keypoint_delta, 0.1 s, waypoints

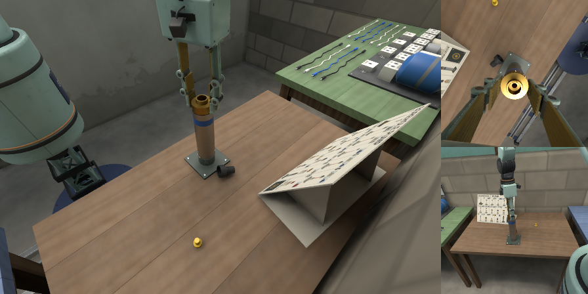R -51 325 461, 0 100 0, -89 0 45, 58. Camera 584, 0 74 67, 100 0 0

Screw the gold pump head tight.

R500499500469500477530500521
